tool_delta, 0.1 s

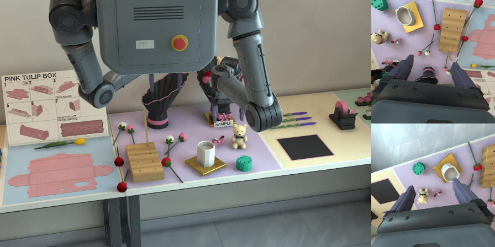R 170 997 1779, 0 100 0, -99 0 -14, 94. L -69 915 1869, 0 100 0, -99 0 -14, 94. Base. Camera 1227, 0 50 87, 100 -1 0

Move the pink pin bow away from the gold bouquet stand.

R501500500500500500500 L501500500500500500500 B525522463
